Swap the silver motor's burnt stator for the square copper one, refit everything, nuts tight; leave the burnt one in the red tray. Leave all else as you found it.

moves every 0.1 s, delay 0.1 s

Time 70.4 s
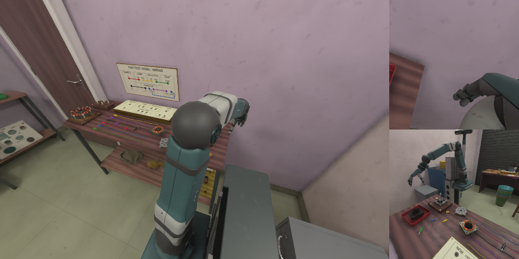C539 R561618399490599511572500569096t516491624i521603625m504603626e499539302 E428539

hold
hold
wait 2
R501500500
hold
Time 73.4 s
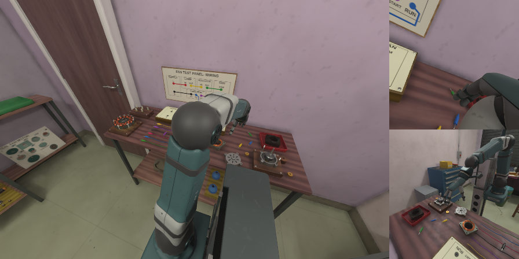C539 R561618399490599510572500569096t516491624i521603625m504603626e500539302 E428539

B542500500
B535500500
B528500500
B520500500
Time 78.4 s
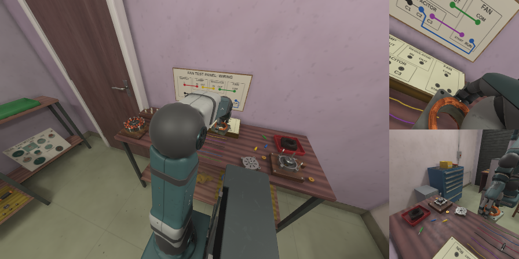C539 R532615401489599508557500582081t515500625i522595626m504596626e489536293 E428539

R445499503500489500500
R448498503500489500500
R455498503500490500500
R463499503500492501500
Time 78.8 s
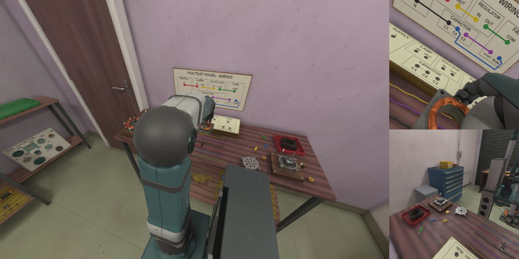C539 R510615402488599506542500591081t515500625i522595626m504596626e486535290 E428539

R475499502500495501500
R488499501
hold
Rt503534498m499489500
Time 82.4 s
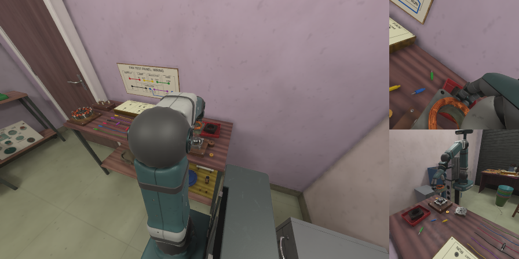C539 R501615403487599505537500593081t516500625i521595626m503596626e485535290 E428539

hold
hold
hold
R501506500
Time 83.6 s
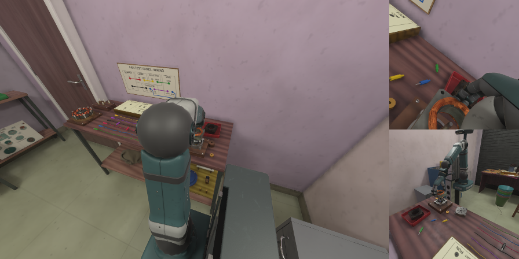C539 R502628403489599505535500594081t515500625i521595626m503596626e487536295 E428539

hold
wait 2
R500500500
R500502500
R500503500
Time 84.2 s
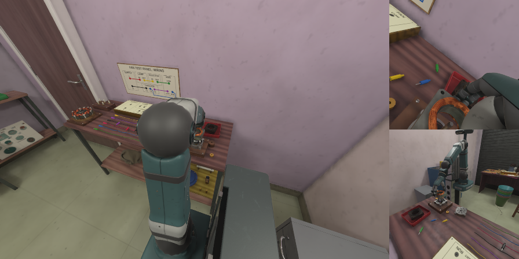C539 R502629403489599505535500594081t515500625i521595626m503596626e487536296 E428539

R500503499
R500503499
R500503500
R500503500
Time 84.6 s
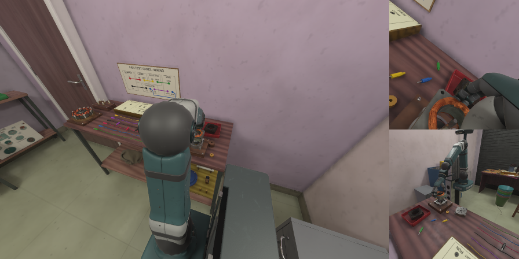C539 R502631403489599505535500594081t515500625i521595626m503596626e487536297 E428539

R500504500
R500504499
R501503499
R501503500
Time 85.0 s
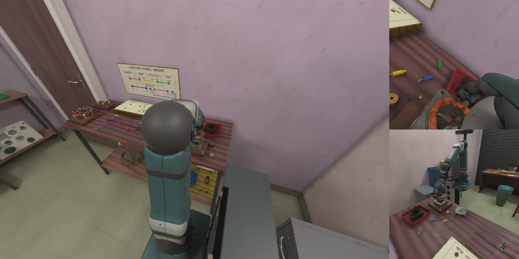C539 R502634403489599505535500594081t515500625i521595626m503596626e487536298 E428539

R500503500
R500503499
R500503499
R500503500
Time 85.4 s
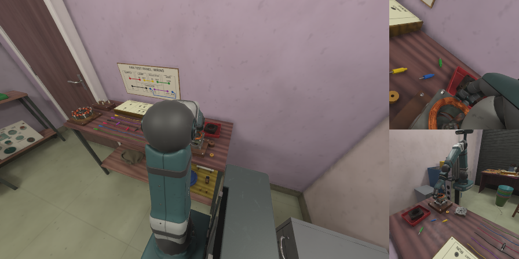C539 R502636403489599505535500594081t515500625i521595626m503596626e487537299 E428539

R500503500
R500503500
R500504500t501533498i499476501m501490499
R500504500
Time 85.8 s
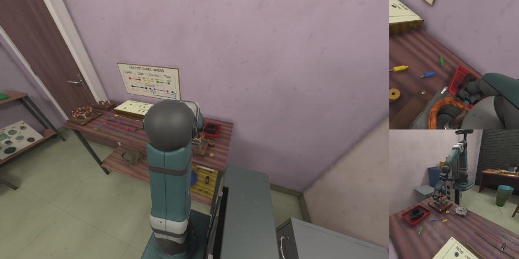C539 R502638403488599505535500594081t515500625i521595626m504596626e488537301 E428539

R500503499
R500502499
R500503500
R500504500
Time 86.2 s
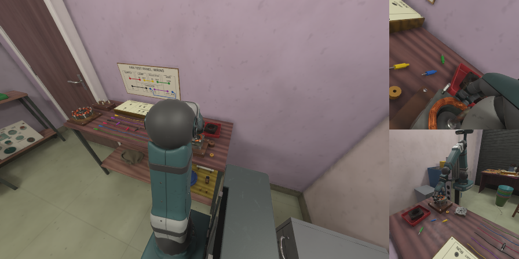C539 R502641403488599505535500594081t515500625i521595626m504596625e488537302 E428539

R500504500
R501503499
R501503499
R500502500
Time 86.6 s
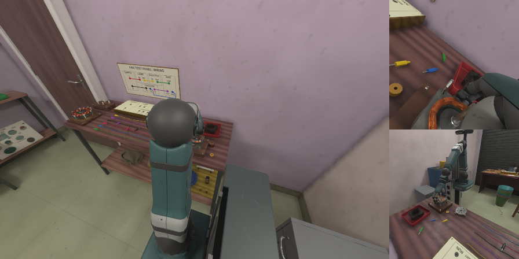C539 R503643403489599505535500594081t516500625i521595626m504596625e488538304 E428539

hold
hold
R500498500
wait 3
R500500500t501528499i500479501m500491500
Rt500512501i500491501m500496500
Rt500499500i500501500m500501500
Rt500497500i500503500m500503500
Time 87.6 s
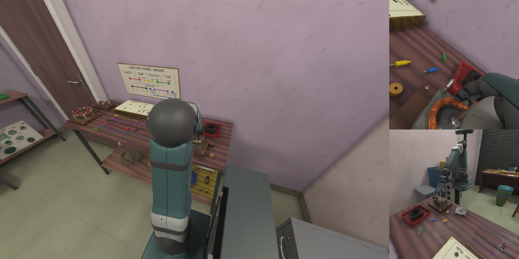C539 R502643404488599505535500594084t515498625i521597626m504597625e488538304 E428539

Rt500496500i500505500m500505500
Rt500494499i500505499m500506500
Ri500504499m500504500
Ri500501500
Rt500498500i500503499
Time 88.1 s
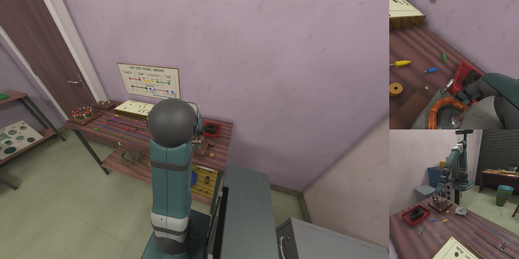C539 R502643404489599505535500594095t515492624i521601626m504603626e488538304 E428539

R500491500
R500479499
R500468499
R500463500
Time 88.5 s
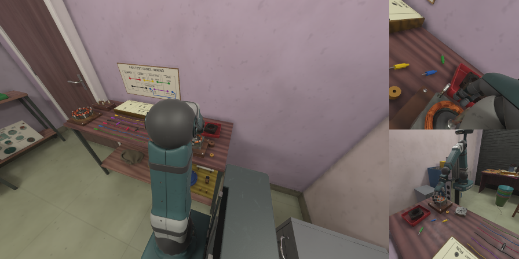C539 R502637403489599505535500594096t515491624i521603625m504603626e487536299 E428539

R492463501500498500500
R481466502499495499500
R467477504499490498500
R453491506499485497500
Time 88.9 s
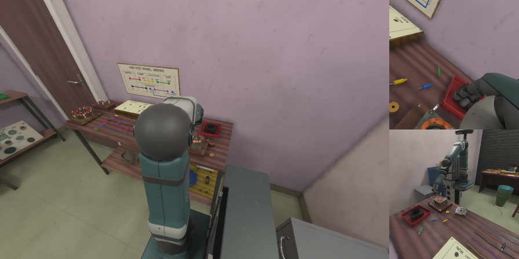C539 R495621404490599503527500596096t515491624i521603625m504603626e485535293 E428539

R446499506499483497500
R444501506500483497500
R444504506500483497500
R445509505500483497500
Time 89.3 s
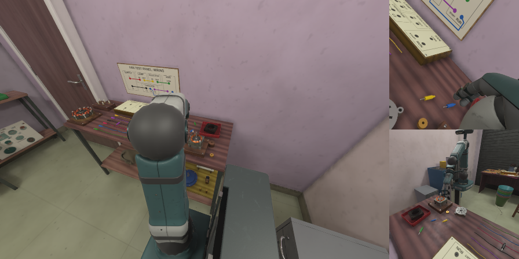C539 R475621407494600501505500600096t515491624i521603625m504603626e482536296 E428539

R450521504500485497500
R458532504500487497500
R471540503500491498500
R484542501501495499500
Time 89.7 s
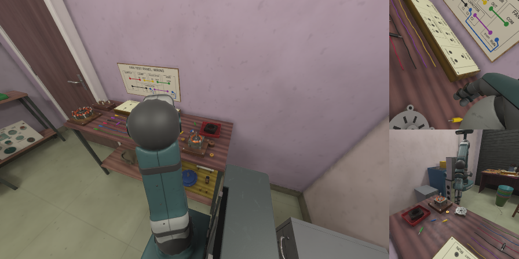C539 R457631409500600499483501599096t515491624i521603625m504603626e479538305 E428539

R492537499
R497528499
R499516500
R500506500
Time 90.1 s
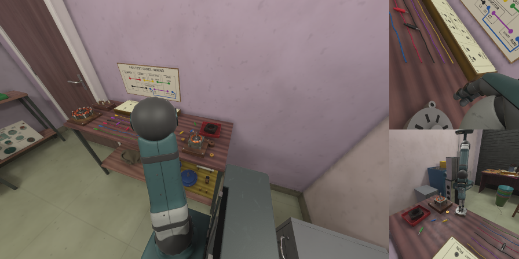C539 R454646409500600500480500598096t515491624i521603625m504603626e477541312 E428539

hold
hold
R500511501t500497499i500502499m500503500
R501522501
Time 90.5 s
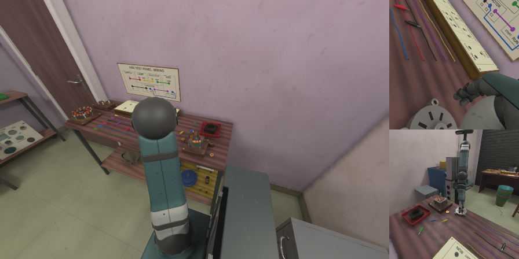C539 R454647409500600500481500598096t515491624i521603625m504603626e477541313 E428539

R501525501
R500520500
R500511500
hold
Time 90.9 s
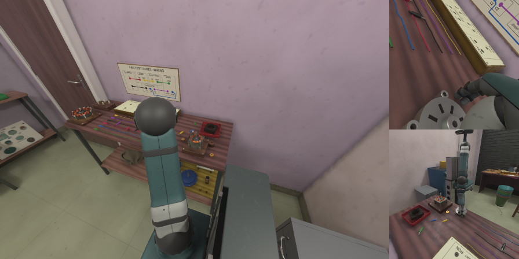C539 R454656409500600500481500598096t515488623i521605624m504606626e476544318 E428539

hold
hold
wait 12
Rt500514502i500490502m500491500
Rm500488500
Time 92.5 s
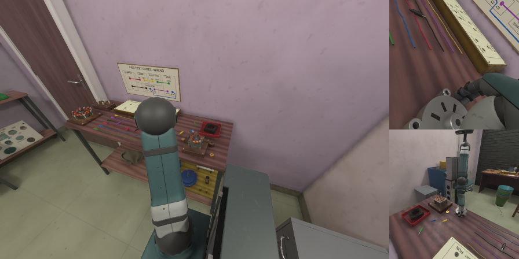C539 R454656409500600500481500598096t515491624i521603625m504604626e476544318 E428539

Rt500507501i500492501m500489500
Rt500496500i499500500m500496500
Rt500506501i499497501m501500500
Rt501518501i499492501m500499500
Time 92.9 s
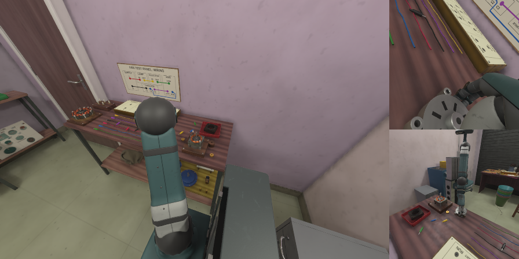C539 R454656409500600500481500598087t515495625i521597626m504596626e476544318 E428539

Rt501527501i500486502m500496500
Rt501522500i500485501m500493500
R500496500i500484501m500492500
R500486500
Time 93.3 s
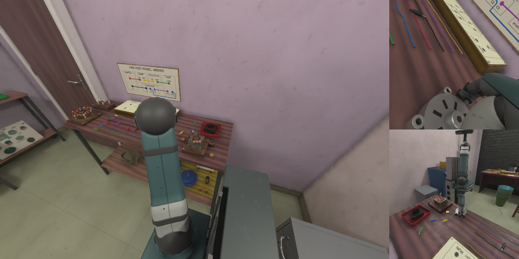C539 R454656409500600500481500598082t515500625i521597626m504597625e476544318 E428539

R500474500
R500462500
R502454500
R506450499499501500500
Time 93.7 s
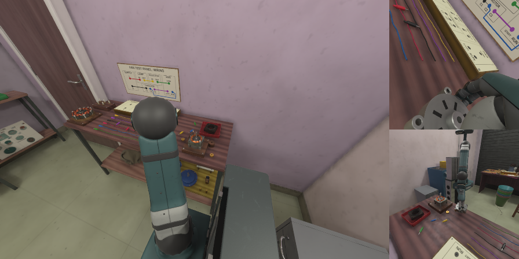C539 R455638409500600500481500598082t516499625i521596625m504596625e478540309 E428539

R513452498499503500500
R523456498500505500500
R533463497500507500500
R543475496500509500500
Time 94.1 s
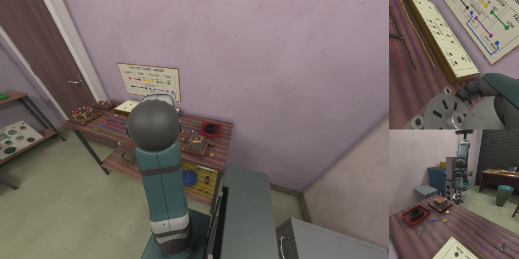C539 R464621408500600500488500599082t516499625i521596625m504596625e481536298 E428539

R549486496500511500500
R552494496500511500500
R553499495500511499500
R554501495500512500500
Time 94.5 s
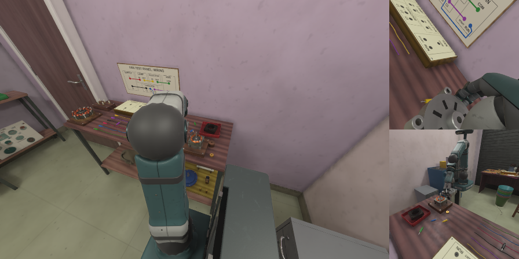C539 R488617406500600500507500600082t516499625i521596625m504596625e484535293 E428539

R550504496500511500500
R540512496500508499500
R528519497499505499500
R515521499
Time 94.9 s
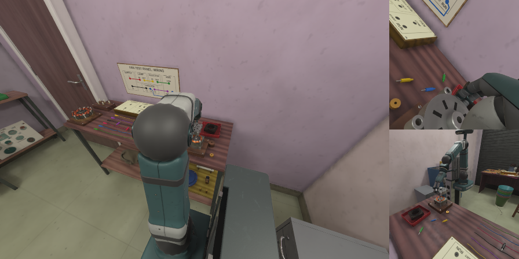C539 R501622404500600500517500598082t516499625i521596625m504596625e486536295 E428539

R506517500500501500500
R502509499
hold
hold
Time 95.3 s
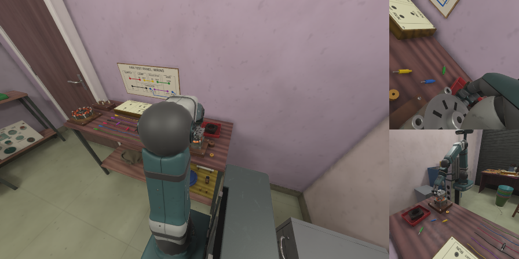C539 R503627404500600500518500598082t516499625i521596625m504596625e487536297 E428539

hold
R500500500501500500500
R500502499
R500503498502500499500
hold
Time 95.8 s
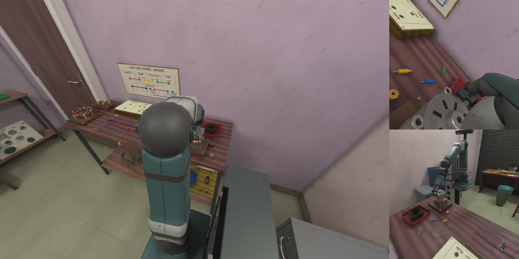C539 R503627404500600502518498598082t516499625i521596625m504596625e486536296 E428539

R500501499
R500502500
R500504500
R500505500
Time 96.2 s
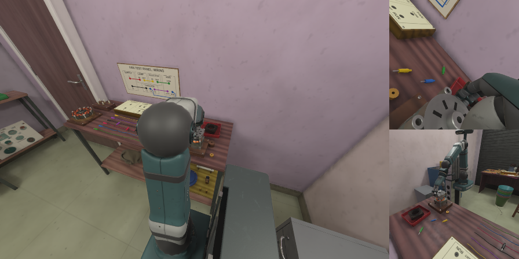C539 R503628403500600502518498598082t516499625i521596625m504596625e486536296 E428539

R500505500
R500505500
R500507500t499522501i498486502m501494500
R500509500499500500500
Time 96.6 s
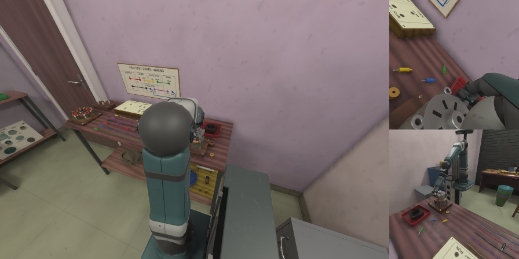C539 R503630404500600502518498598082t516499625i521596626m504596625e487536297 E428539

R500507500
R500505499
R500505500
R500505500
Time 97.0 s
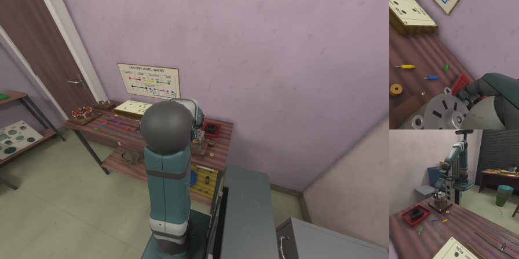C539 R503633403500600501518499598082t515499625i521596626m504596625e487536299 E428539

R500505500
R501505500
R500505500
R500505500
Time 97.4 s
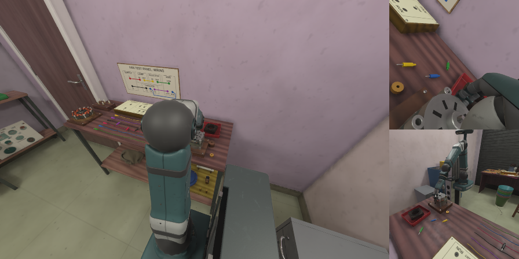C539 R503635403500600502518498598082t515499625i521596626m504596625e487537300 E428539

R501505500
R500505500
R500505500
R501506500
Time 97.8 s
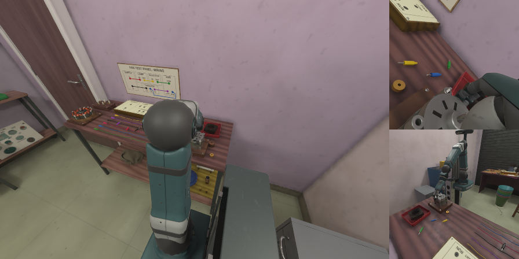C539 R503637403500600501518499598082t515499625i521596626m504596625e487537301 E428539

R500505500
hold
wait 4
R500500501
hold
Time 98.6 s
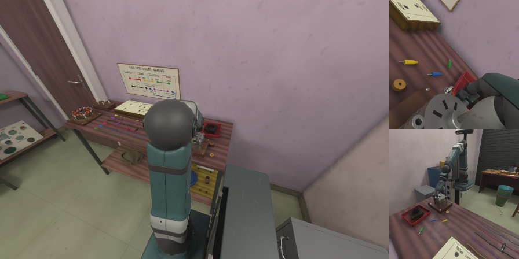C539 R503638404500600502518498598082t515499625i521596626m504596625e487537301 E428539

hold
hold
R500500500
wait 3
Rt500520501i499488501m501495500
Rt500509501i500495501m500498500
Rt500499500i500501500m500501500
Rt500497500i500503500m500503500
Rt500496500i500503500m500504500
Rt500494499i500506499m500507500
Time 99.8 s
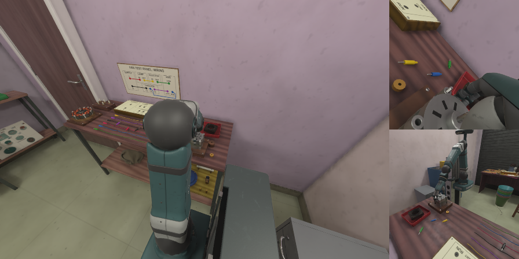C539 R503638403500600501518498598091t515494625i521600626m504600625e487537301 E428539

Rm500505500
Ri500502500
hold
R500495500
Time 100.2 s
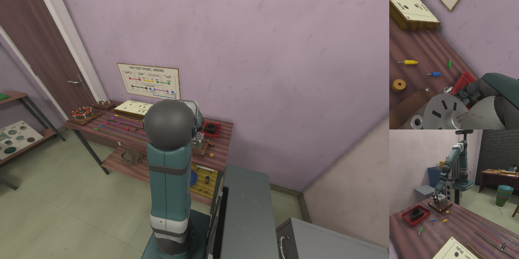C539 R503638403500600501518498598096t515490624i521603625m504604625e487537301 E428539

R500488499
R500479499
R500473500
R500472500
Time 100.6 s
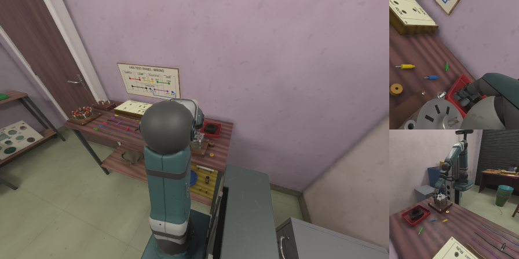C539 R503629403500600502518498598096t515490624i521603625m504604625e487536297 E428539

R500477500
R500485500
hold
hold
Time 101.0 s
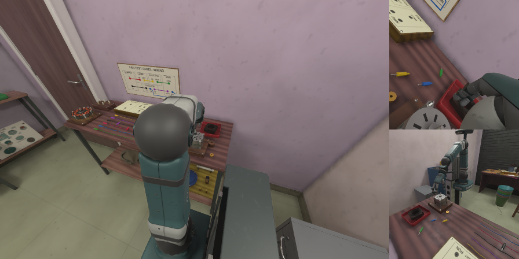C539 R503622403500600501518499598096t515490624i521603625m504604625e486535294 E428539

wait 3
Rm500497500
Rt500499500i498501500m500481497
Rt500498500i496502499m500453482
Ri495502499m502446458
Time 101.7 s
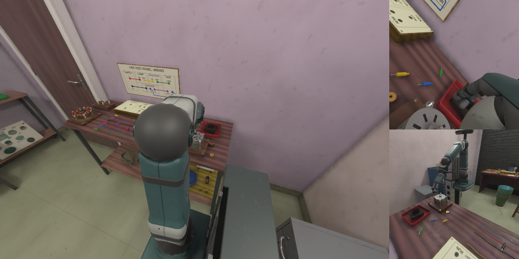C539 R503623403500600501518499598088t515489623i519604625m504581621e486535294 E428539

Rt500499500i496502499m502463455
Rt500499500m502486468
hold
hold
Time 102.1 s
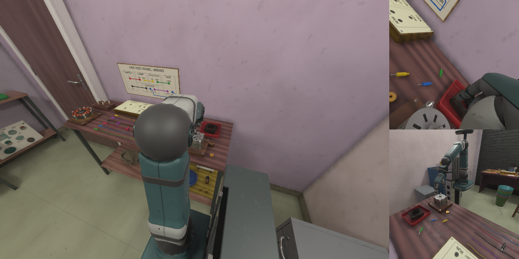C539 R503623403500600501518498598072t515488623i515606624m506544576e486535294 E428539

R491500507500498500500t500503501i500498501
R480500515500495500500t500514502i500488502
R471501522499493500500t500513501
R465502525499492500500t500512500i500486500
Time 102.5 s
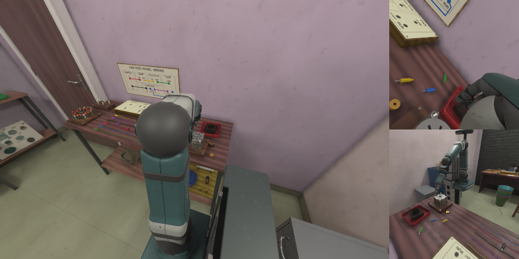C539 R496623409500600501512499599056t515499625i515595626m506544575e486536299 E428539

R463509526500492500500t500508499i500489499
R465518524500493500500t500511500i500489500
R473530518500495500500t500514500i500487500
R483540511500497500500t500512500i500488500
